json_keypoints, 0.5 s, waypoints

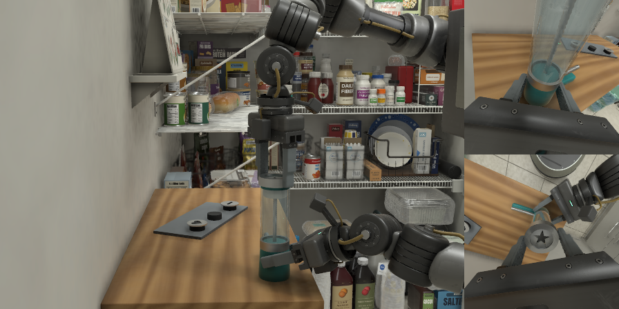R 537 30 196, -1 0 -100, -55 83 0, 62. L 533 32 41, 76 -54 -37, -58 -81 0, 58. Camera 670 1042 415, -5 -98 -17, -100 5 0
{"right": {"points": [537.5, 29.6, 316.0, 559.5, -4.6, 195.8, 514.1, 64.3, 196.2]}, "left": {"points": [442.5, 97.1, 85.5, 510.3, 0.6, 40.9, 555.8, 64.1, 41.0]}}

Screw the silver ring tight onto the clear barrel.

{"right": {"points": [536.4, 29.7, 316.2, 543.3, -6.7, 196.4, 530.7, 65.1, 196.0]}, "left": {"points": [442.1, 97.3, 86.0, 513.0, 4.9, 41.2, 552.5, 60.3, 41.2]}}
